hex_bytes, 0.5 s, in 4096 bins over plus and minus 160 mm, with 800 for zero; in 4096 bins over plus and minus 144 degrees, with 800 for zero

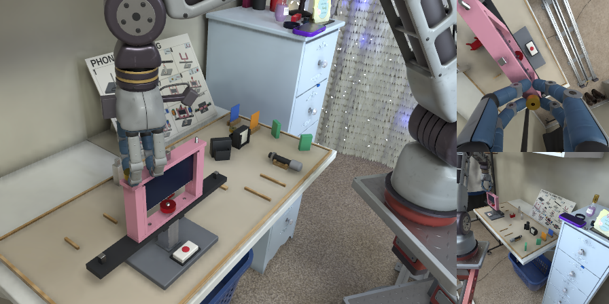R -115 359 511, 0 100 0, 42 0 -91, 1, tips 19 -10 144, 18 7 143, -18 17 146, -18 -18 146. Base. Camera 1429, 4 52 85, 100 -7 0

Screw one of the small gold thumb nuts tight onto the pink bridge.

800800800800800800BCF80076981A8008AF8298008C882080073C81F800800800
